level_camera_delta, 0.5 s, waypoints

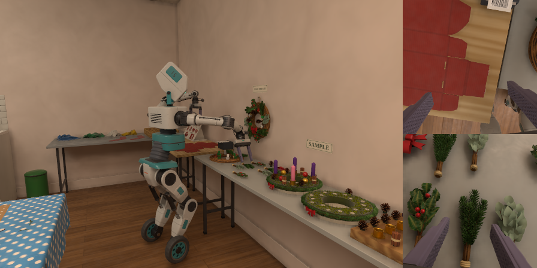R 342 480 1898, 18 87 -46, -93 0 -36, 71. L -59 218 2462, 0 100 0, 64 0 -77, 128. Base. Camera 535, 0 14 99, 100 2 0

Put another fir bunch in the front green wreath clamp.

R514534462500501500491 L500500500 B500500500
